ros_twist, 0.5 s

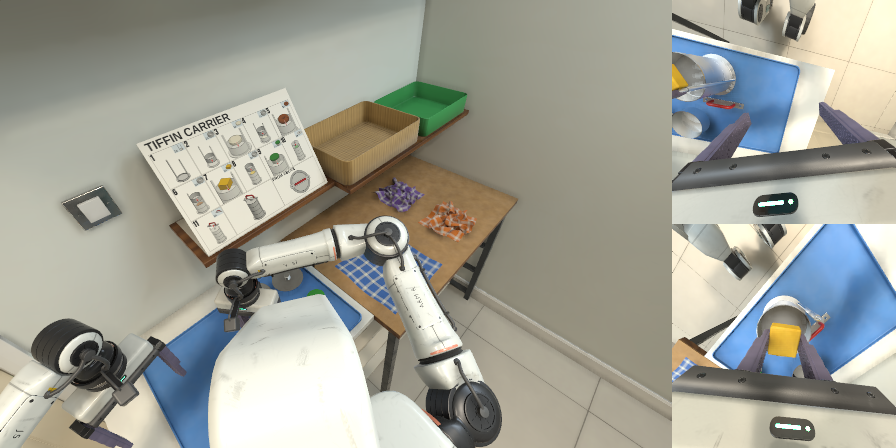R 468 -65 182, 0 0 -100, 74 68 0, 50. L 441 181 238, 0 -1 -100, -47 88 0, 128. Base. Camera 38 -4 900, 59 -43 -69, -62 -78 -5

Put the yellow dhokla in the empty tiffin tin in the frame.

right_twist: {linear: {x: 0.001, y: 0.000, z: -0.019}, angular: {x: 0.00, y: 0.00, z: 0.00}}
right_gripper: {position: 0.049}
left_twist: {linear: {x: 0.000, y: 0.000, z: 0.000}, angular: {x: 0.00, y: 0.00, z: 0.00}}
left_gripper: {position: 0.128}
cmd_vel: {linear: {x: 0.000, y: 0.000}, angular: {z: 0.000}}
